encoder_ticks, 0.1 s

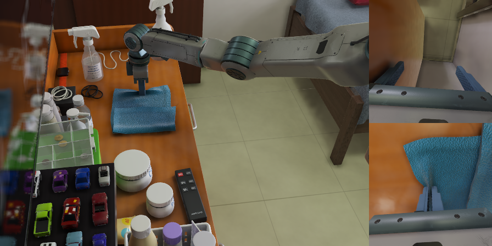R joints 45 45 28 30 -84 -38, 562 -766 806, 0 0 -100, 3 100 0, 5. L joints 25 0 89 0 -114 0, 599 240 817, 0 0 -100, 0 100 0, 110. Torso joints 761. Camera 577 367 1697, -10 -73 -68, -99 14 1
2564,2563,2363,2393,1096,1620,5,2330,2049,3065,2049,750,2048,110,761

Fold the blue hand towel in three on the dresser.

2525,2572,2444,2419,1052,1654,7,2330,2049,3065,2048,749,2048,110,761
